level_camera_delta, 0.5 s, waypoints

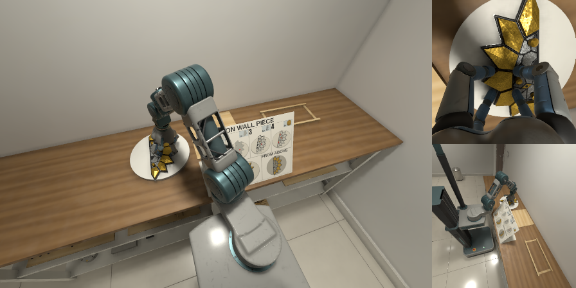R -249 691 507, -13 99 -1, -75 -9 65, 57, tips 0 -38 157, 38 0 157, 0 38 158, -38 0 157. Base. Camera 741, 0 79 62, 100 0 0

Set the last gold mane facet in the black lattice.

R491433462500501494562t500469500i531500500m500531500r468500500 B500500500
